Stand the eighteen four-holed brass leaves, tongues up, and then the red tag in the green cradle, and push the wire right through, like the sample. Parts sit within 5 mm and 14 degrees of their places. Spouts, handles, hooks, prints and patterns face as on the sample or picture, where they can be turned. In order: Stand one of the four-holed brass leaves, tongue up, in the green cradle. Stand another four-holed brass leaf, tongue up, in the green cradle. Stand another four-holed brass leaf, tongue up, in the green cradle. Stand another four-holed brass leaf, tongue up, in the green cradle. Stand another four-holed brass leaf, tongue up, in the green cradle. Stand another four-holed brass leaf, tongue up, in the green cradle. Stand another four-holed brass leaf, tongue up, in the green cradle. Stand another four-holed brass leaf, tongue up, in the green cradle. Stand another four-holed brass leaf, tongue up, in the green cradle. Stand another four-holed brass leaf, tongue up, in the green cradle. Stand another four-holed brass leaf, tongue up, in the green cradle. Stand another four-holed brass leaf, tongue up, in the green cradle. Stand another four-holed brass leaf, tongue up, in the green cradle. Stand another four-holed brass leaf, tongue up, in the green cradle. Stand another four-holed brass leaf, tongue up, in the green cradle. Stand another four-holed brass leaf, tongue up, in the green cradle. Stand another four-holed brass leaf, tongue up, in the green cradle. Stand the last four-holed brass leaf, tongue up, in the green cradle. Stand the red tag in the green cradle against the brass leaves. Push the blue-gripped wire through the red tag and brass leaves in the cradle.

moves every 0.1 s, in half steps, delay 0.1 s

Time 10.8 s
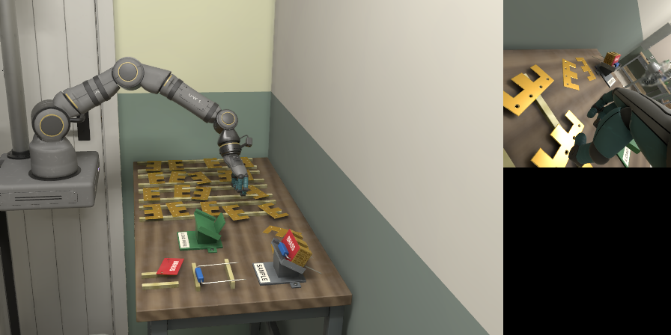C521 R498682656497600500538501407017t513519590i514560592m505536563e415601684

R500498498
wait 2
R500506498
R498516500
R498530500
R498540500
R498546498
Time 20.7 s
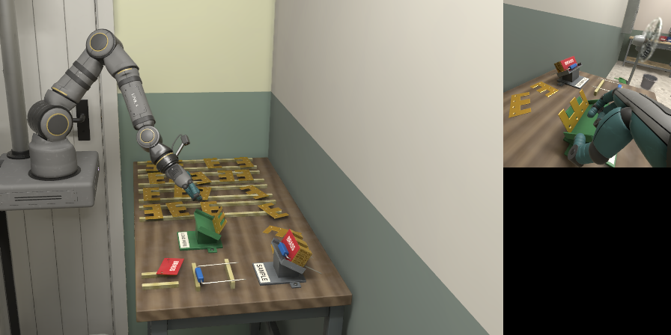C521 R470675633555582514526500403018t514518591i514561591m505536562e398584689

R441572609478490573500
R445576600481490568500e493530550
R456568583486490556500e504528531
R466552563490492543500e511522516
R479532537493496527500e508514510
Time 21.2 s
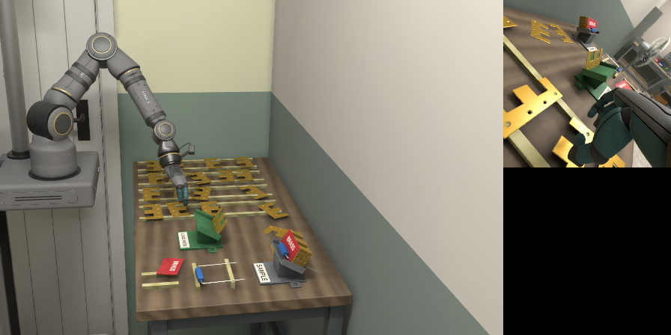C521 R456690655507600503533500406018t514518591i514561591m505536562e392589703

R488518520497498516500
R497508508
hold
hold
hold
R500504498
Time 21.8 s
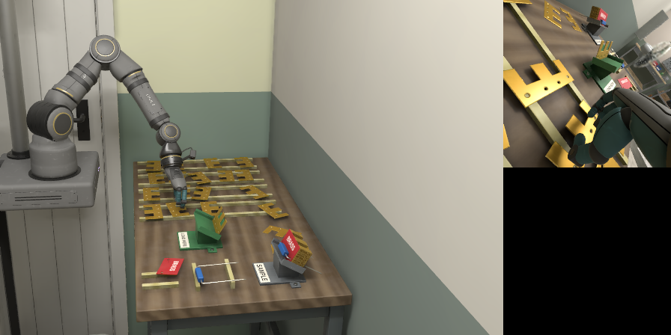C521 R454694658497600501534501406018t514518591i514561591m505536562e394590705

R500508498
R500514498
R502516500
R502516500
R502512500
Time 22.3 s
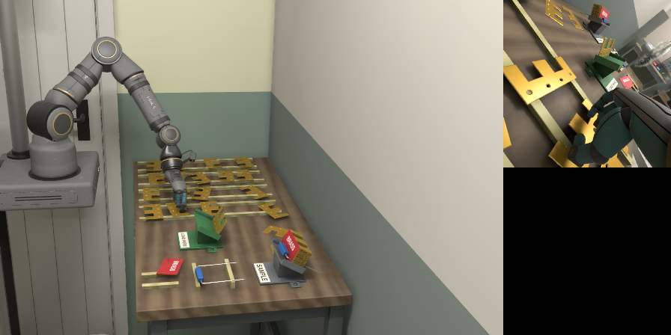C521 R454696658497600501534502406018t514518591i514561591m505536562e395592705

hold
R500502498
hold
Rt501505500i501495500
hold
Rt500505500i500495500
